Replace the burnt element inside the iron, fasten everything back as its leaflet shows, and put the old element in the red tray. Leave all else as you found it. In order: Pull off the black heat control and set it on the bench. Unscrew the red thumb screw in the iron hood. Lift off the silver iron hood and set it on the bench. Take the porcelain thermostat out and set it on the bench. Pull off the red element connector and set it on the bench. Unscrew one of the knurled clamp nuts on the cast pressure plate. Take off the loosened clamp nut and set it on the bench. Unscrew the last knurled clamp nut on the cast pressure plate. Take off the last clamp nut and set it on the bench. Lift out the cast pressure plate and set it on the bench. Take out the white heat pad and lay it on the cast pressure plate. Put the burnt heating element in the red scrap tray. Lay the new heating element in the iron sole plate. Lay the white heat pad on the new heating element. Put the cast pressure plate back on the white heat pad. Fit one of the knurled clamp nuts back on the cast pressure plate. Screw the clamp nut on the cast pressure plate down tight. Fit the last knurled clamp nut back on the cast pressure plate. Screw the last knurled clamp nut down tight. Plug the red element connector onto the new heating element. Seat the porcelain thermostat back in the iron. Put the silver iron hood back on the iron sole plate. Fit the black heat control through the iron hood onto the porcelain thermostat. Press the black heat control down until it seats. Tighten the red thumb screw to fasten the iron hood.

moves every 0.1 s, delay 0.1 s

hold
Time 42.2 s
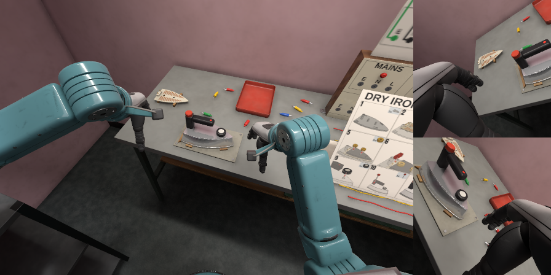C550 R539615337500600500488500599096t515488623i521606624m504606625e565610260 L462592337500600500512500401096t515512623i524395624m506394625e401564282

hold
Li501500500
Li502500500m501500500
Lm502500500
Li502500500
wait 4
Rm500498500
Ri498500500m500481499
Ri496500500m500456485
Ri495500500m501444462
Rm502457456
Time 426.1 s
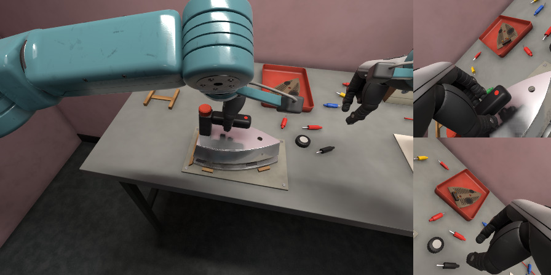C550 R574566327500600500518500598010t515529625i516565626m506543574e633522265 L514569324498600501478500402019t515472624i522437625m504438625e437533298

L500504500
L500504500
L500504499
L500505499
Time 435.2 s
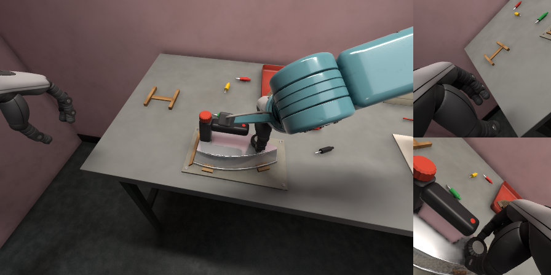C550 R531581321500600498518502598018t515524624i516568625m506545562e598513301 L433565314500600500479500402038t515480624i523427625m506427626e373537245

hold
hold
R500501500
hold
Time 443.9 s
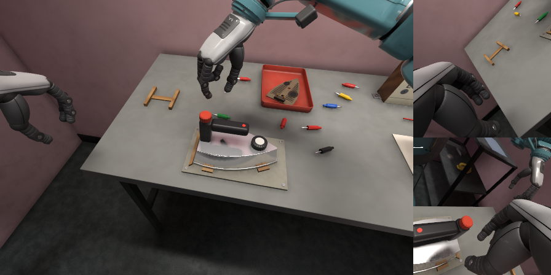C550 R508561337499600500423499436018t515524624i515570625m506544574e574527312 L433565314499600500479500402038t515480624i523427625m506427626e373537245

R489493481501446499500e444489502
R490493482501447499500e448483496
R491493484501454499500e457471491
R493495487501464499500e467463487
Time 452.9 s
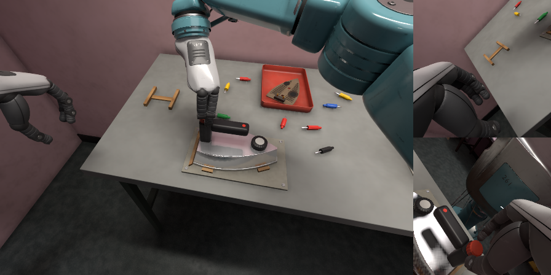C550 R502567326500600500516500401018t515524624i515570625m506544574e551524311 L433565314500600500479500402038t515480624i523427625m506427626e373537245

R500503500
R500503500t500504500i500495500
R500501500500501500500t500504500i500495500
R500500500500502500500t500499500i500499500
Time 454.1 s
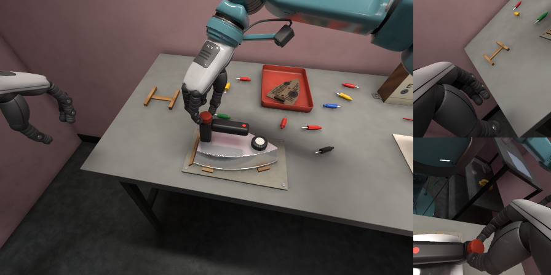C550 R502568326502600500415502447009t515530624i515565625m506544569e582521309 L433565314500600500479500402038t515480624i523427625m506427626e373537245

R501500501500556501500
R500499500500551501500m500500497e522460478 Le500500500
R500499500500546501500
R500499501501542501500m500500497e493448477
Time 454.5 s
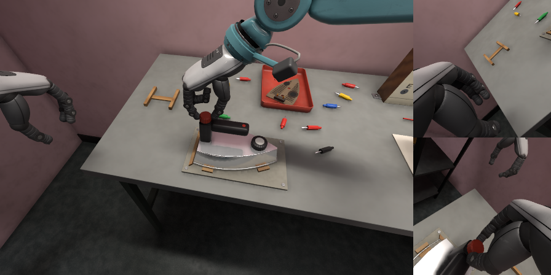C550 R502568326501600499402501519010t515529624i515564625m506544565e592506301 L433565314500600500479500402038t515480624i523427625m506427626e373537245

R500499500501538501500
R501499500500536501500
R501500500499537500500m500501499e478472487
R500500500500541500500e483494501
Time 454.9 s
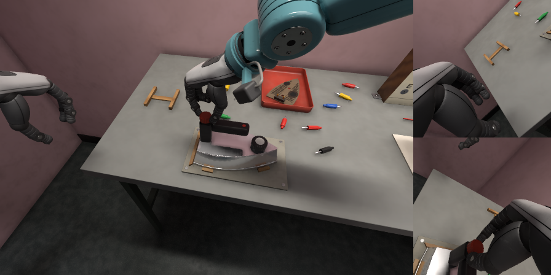C550 R502568326500600499426501567010t515530624i515564625m507544563e584488293 L433565314500600500479500402038t515480624i523427625m506427626e373537245

R500500500500545500500e482505510
R500499501500550500500
R500500501500554500500
R500500500501557500500e455506510
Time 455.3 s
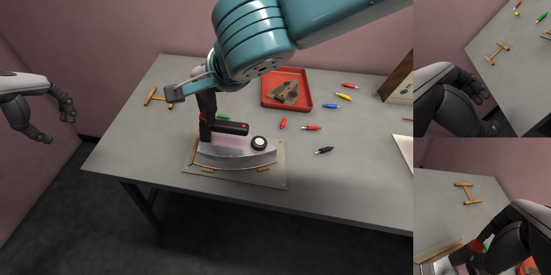C550 R502569326500600499487501599010t516529624i515564625m507545563e571488295 L433566314500600500479500402038t515480624i523427625m506427626e373537246

R500499500500557500500e457515513
R500500500500557500500
R500500500500557500500
R500499500500556500500e463521508
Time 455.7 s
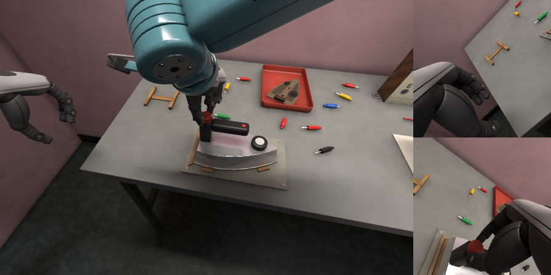C550 R502568326499600500565501576010t515529624i515564625m507545563e553493298 L433565314500600500479500402038t515480624i523427625m506427626e373537245

R499499500500555500500e475537517
R500500499500540500500e486534516
R500500499500518499500
hold
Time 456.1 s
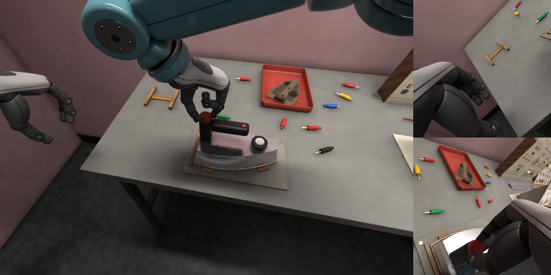C550 R502568326500600501596500529010t515529624i515564625m507545563e546504303 L433565314500600500479500402038t515480624i523427625m506427626e373537245

hold
hold
Rt502510497i502491497e503503502
R500499500500499501500t500502500i500498500
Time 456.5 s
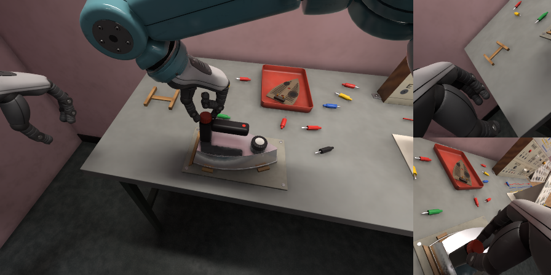C550 R502569326500600501596500530011t515529624i515564625m507545563e546505304 L433566314500600500479500402038t515480624i523427625m506427626e373537245

R500498500500498501500t500499500i500501500
R500496500500493500500t500498500i500501500
R500496500500474500500t500498500i500501500e510480492
R500498500500455500500t500498500i500502500e521475491
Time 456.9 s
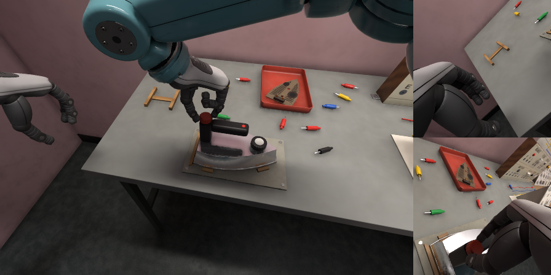C550 R502568326499600500589501545014t515527624i515567626m507545563e548502303 L433566314500600500479500402038t515480624i523427625m506427626e373537245

R501500500500446500500t500497500i500503500
R500499500500444500500m500500501
R500500500500444500500m500499505
R500500500500444500500m500498507
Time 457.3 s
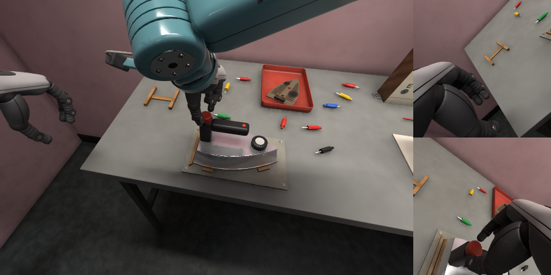C550 R502567326500600500529500596018t515524624i515569626m507544564e565498303 L433565314500600500479500402038t515480624i523427625m506427626e373537245

R501500500499444500500m500498508
R501500500499444500500m500500506e554518498
R500500500500446501500
R500500500500449501500
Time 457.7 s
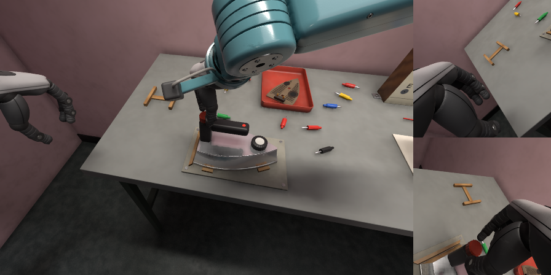C550 R502567326501600500450501587018t515524624i515570626m507543572e587505302 L433565314500600500479500402038t515480624i523427625m506427626e373537245

R500501501499452501500m500500502e529521497
R500501502499455500500
R500500501499456500500
R500500501500455500500e502544512
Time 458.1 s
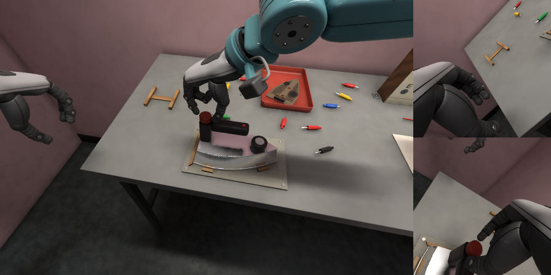C550 R502567326501600499407501536018t515524624i515570626m507543574e595514303 L433565314500600500479500402038t515480624i523427625m506427626e373537245

R500500501500453501500e491551516
R501502501499450500500
R500501500500446500500
R499500500500444500500
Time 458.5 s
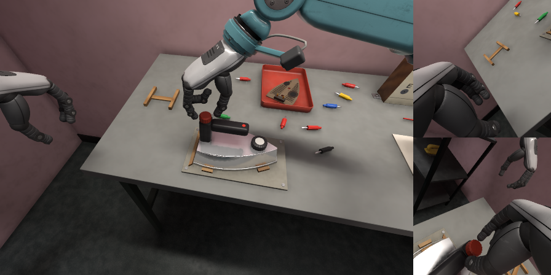C550 R502567326500600500406500465018t515524624i515570626m507543574e587530309 L433565314499600500479500402038t515480624i523427625m506427626e373537245

R499501500500443500500e449505513
R500501499500443499500e445495509
R500500499501443499500
R500500499501443499500e443486500
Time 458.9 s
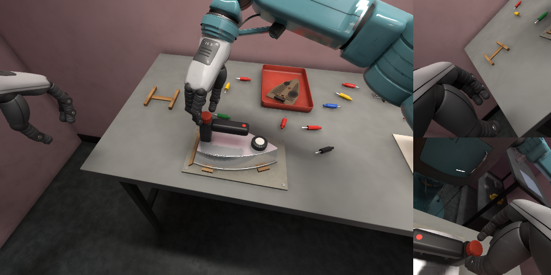C550 R502567326499600500462499408018t515524624i515570626m507543574e566531313 L433565314499600500479500402038t515480624i523427625m506427626e373537245

R500501500501444499500e447476495
R500499501501462498500
R500498501501484498500e483489496
hold
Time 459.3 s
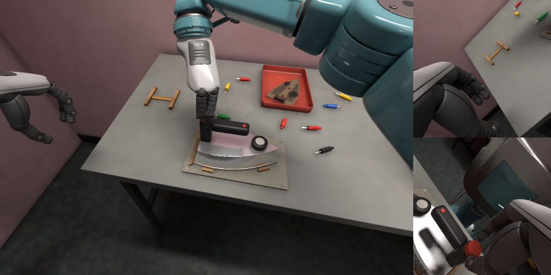C550 R502567326500600499516499401018t515524624i515570626m507543574e551525311 L433566314500600500479500402038t515480624i523427625m506427626e373537245

hold
hold
R500502500t500504500i500494499
R500504500501500500500t500505500i500493499
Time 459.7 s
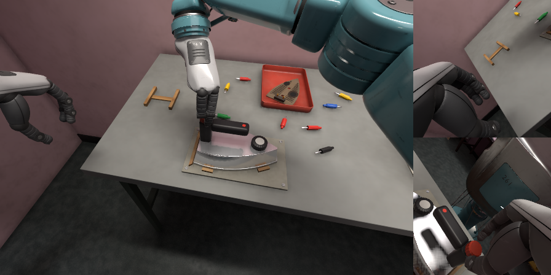C550 R502567326500600500516500401017t515524624i515569626m507543574e551524311 L433565314500600500479500402038t515480624i523427625m506427626e373537245

R500504500i500494500
R500501500500501500500t500504500i500498500
R500500500500502500500t500502499i500497499
R500500500500507500500t501508498i502491497m500500498
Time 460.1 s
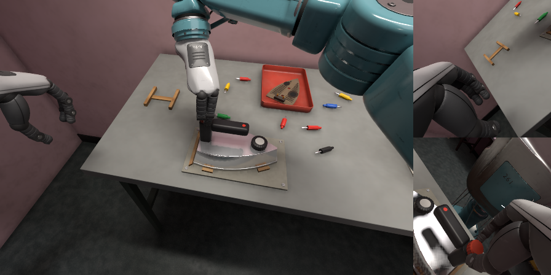C550 R502568326500600500514500401011t515528624i515565626m507543574e551524311 L433565314500600500479500402038t515480624i523427625m506427626e373537245

R500501500500525500500t501514496i502486495m500500497
R500501500500544500500t501515496i502486496m500500497e541499503
R501500501500554500500t502515496i502486496m500500497
R501500501500557500500m500500497e557495496
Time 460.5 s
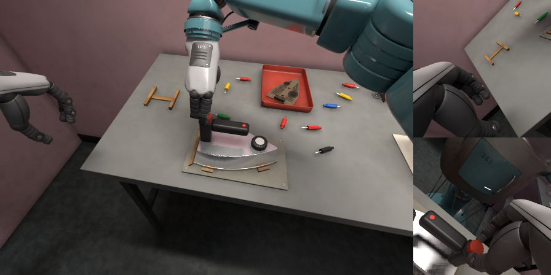C550 R502568326501600501471501404010t514529624i515564625m507543571e560525312 L433565314500600500479500402038t515480624i523427625m506427626e373537245

R500500500500557501500t503514496m500500497
R501500500500557501500m500500497e553488487
R501500500500557501500
R501500500500556501500m500500497e537472480
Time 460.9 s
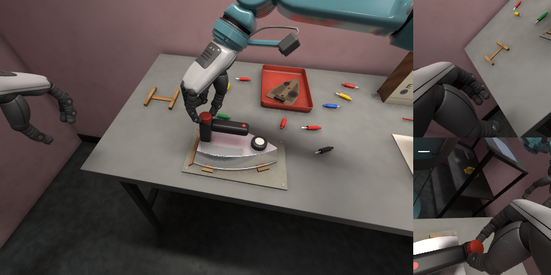C550 R502568326502600500406502466009t514529624i516564625m507543567e587519307 L433566314500600500479500402038t515480624i523427625m506427626e373537245

R501500500500551501500e521460479 Le500499500
R500500500500545501500m500500497
R500500500500542501500e494450478
R500499500500539501500
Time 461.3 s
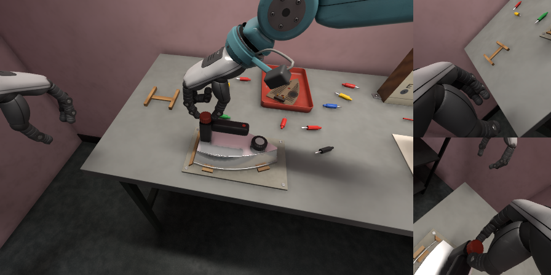C550 R502568326500600499406501533009t515529624i516564625m507543564e591501299 L433565314500600500479500402038t515480624i523427625m506427626e373537245

R501499499500537500500t503514496m500501499
R501500499500538500500e479474489
R500500499500542499500e484496503
R500500500500546500500e481506511
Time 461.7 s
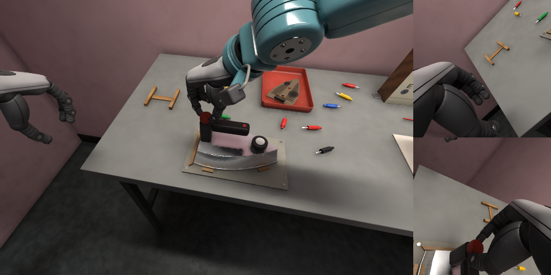C550 R502568326500600499438501579010t515530624i516564625m507544563e583490294 L433565314500600500479500402038t515480624i523427625m506427626e373537245

R500500500500551500500
R500500500500554500500
R499500500501556499500e452502508
R500500500500557499500e454513512
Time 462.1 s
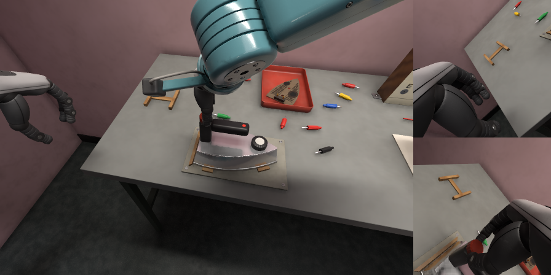C550 R502568326499600499510501600010t515529624i516564625m507544563e567490297 L433565314500600500479500402038t515480624i523427625m506427626e373537246

R500500500500557500500
R500500500500557499500
R499499500500557499500e461519506
R499499500500556500500e472535515
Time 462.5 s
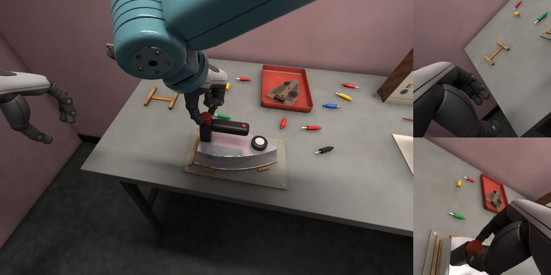C550 R502568326499600500580501560010t515529624i516563625m507544563e550496300 L433565314499600500479500402038t515480624i523427625m506427626e373537245

R499500500499538500500e485533515
R500500500499516500500
R500499500500504500500
hold
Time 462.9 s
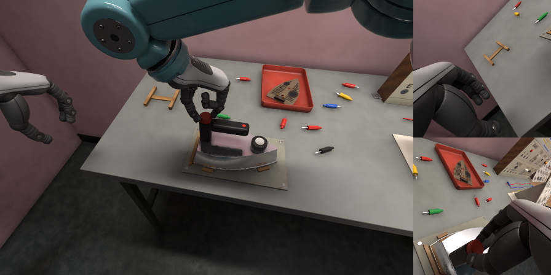C550 R502568326499600501596501529010t515529624i516564625m507544563e546504303 L433565314500600500479500402038t515480624i523427625m506427626e373537245

hold
Rt503509498i501492498
R500499500499499500500t500501500i500499500e502505503
R500498500500498500500t500499500i500501500e503505503
R500497500500493500500t500498500i500501500e505496499
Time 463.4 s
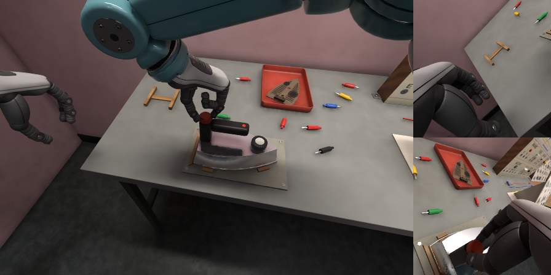C550 R502568326499600500595501530012t515528624i516565626m507544563e547505304 L433566314500600500479500402038t515480624i523427625m506427626e373537245

R499497500500474500500t500498500i500502500e510478491
R500497500500455500500t500498500i500502500
R501500500500446500500t500498500i500502500
R500500501499444500500
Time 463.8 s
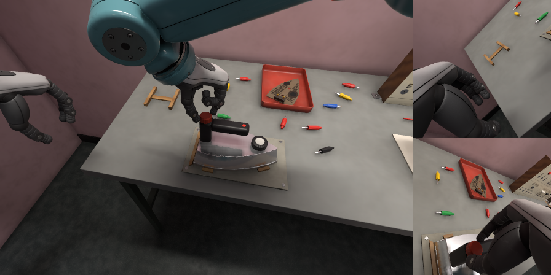C550 R502567326499600500572500569015t514526624i516567626m507544563e556498303 L433565314500600500479500402038t515480624i523427625m506427626e373537245

R500500500500444500500i500502500m500499505
R500500499500444500500m500499507e552504500
R500500499500444500500t501499500m500499507
R501500500499444500500m499500506
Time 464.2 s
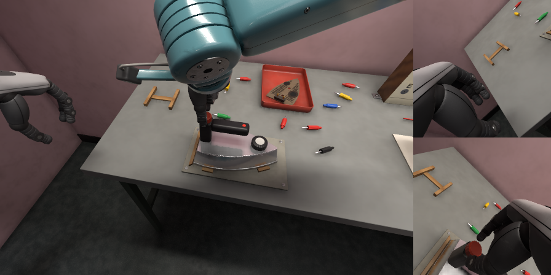C550 R502567326500600500498500600016t514525624i516569626m507543569e576500303 L433565314500600500479500402038t515480624i523427625m506427626e373537245

R501501501499446501500e547520496
R501501501499448501500
R500500500500452501500i499500500m500501502
R500500501500455501500
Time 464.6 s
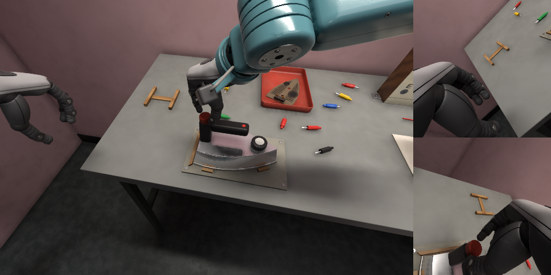C550 R502567326501600499428501570017t515524624i516570626m506543573e593509302 L433566314500600500479500402038t515480624i523427625m506427626e373537245

R500500502499456500500
R499500501499455500500e500541512
R500501500500454500500e490550516
R501502501500450500500
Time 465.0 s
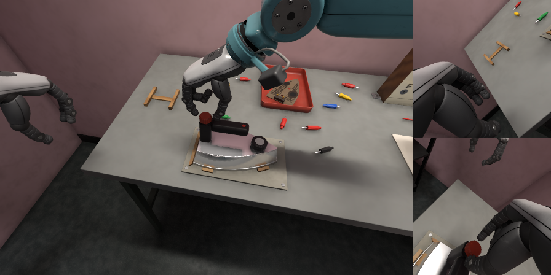C550 R502567326501600499401501512018t515524624i515570626m506544574e594525306 L433565314500600500479500402038t515480624i523427625m506427626e373537245

R500500501500446500500
R499500500500443500500
R499501499500443500500e450504513
R500501499500443499500e446494509
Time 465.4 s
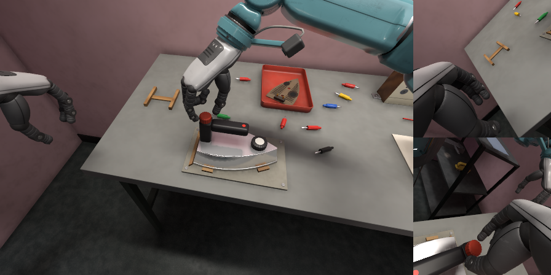C550 R502567326500600500421500438018t515524624i515570626m506544574e577532312 L433566314499600500479500402038t515480624i523427625m506427626e373537245

R500500500501443499500
R499499500501443499500e443486499
R500500500501445499500e447475495
R500499500501462498500
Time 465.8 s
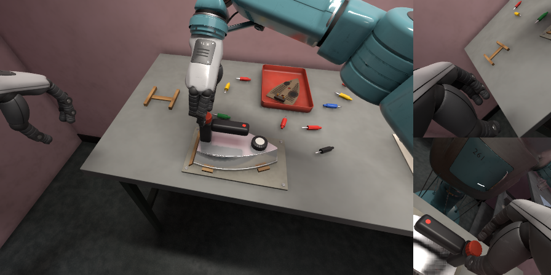C550 R502567326499600500492500400018t515524624i515570626m506544574e555526312 L433565314499600500479500402038t515480624i523427625m506427626e373536245

R501499501501484498500
R501500501
hold
hold
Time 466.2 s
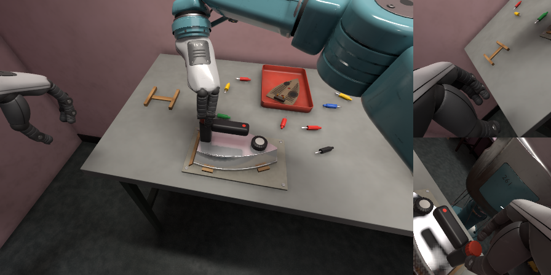C550 R502567326500600500516500401018t515524624i515570626m506544574e551525311 L433566314500600500479500402038t515480624i523427625m506427626e373537245

R500502500t500504500i500494500
R500504500501500500500
Rt500504500i500493499
R500501500500501500500t500504500i500498499
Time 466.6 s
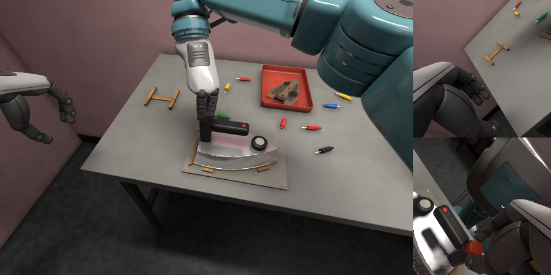C550 R502568326500600501516501401013t515527624i515566626m506544574e551525311 L433566314500600500479500402038t515480624i523427625m506427626e373537245

R500501501500502500500t500502500i501495499
R500501501500507500500t501508498i502489497m500500497e506497500
R500500500500525500500t501513496i503483495
R500500501500544500500t501514496i502483495m500500497e540499503
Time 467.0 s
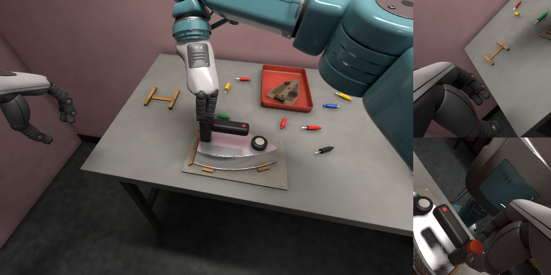C550 R502568326500600501507501400011t515528624i516564625m506544573e555525312 L433565314500600500479500402038t515480624i523427625m506427626e373537245

R501500501500555500500t501514496m500500497
R501500501500557500500t502514496m500500497e558495496
R501500501500557501500m500500497
R501500501500557501500t503514496m500500497e553488487
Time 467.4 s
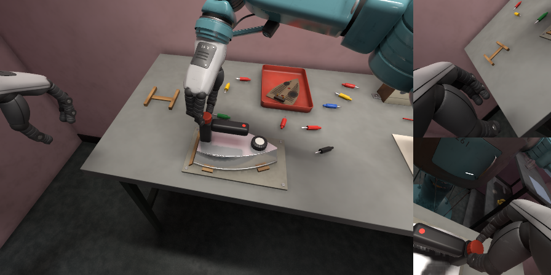C550 R502568326502600501436502424010t514529624i515564625m506544569e577523311 L433565314500600500479500402038t515480624i523427625m506427626e373537245

R501500501500558501500
R501500501500557501500m500500497e536471480
R501500501500551501500e521460479 Le500499500
R501499501500545501500m500500497
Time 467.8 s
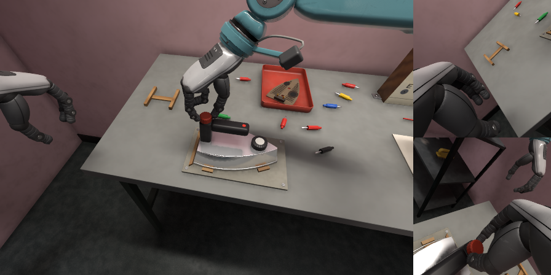C550 R502569326502600500400502495010t515529624i515564625m506544566e592511303 L433566314500600500479500402038t515480624i523427625m506427626e373537245

R501499500500542501500e496451478
R501499500500540501500
R501500500500537500500m500501498
R501500500500538499500e479475490
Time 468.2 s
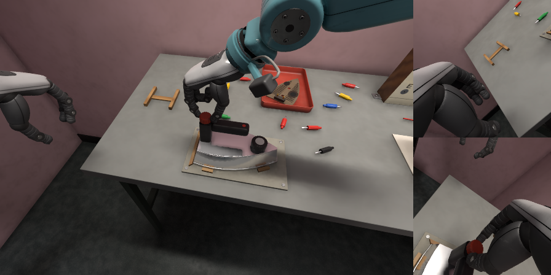C550 R502568326500600499414501552010t515529624i515564625m507544564e587492295 L433565314500600500479500402038t515480624i523427625m506427626e373536245

R501500500500542499500e483493501
R501500500501546500500
R500500500501551500500e467494505
R500499500501555500500
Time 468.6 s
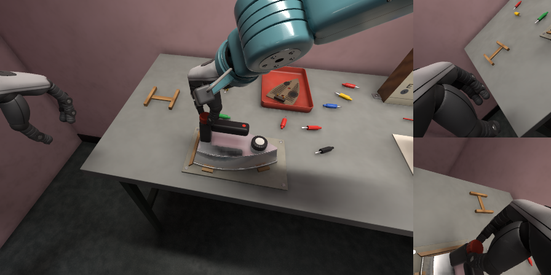C550 R502568326500600499461501592011t515529624i515564625m507545562e576489295 L433565314500600500479500402038t515480624i523427625m506427626e373536245

R500500500500556500500e455505509
R500500500500556499500
R500499500500556499500
R500499499500557499500
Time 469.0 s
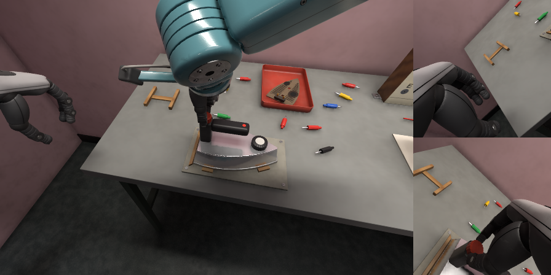C550 R502568326499600499540501592011t515528624i515563625m507545562e557491297 L433565314499600500479500402038t515480624i523427625m506427626e373536245

R499500499500557500500e464522509
R499500499500554500500e477537518
R500500499500537500500e488534517
R500500500500516500500
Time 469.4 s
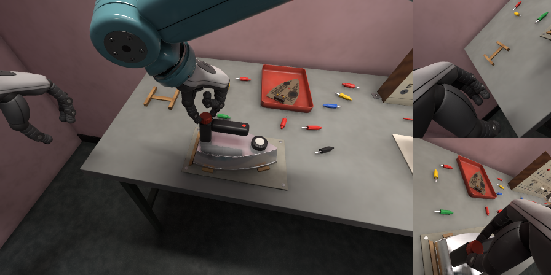C550 R502568326499600500593501536011t515528624i515563625m507545562e546502302 L433565314499600500479500402038t515480624i523427625m506427626e373536245

hold
hold
R499499500
Rt502509498i501491498
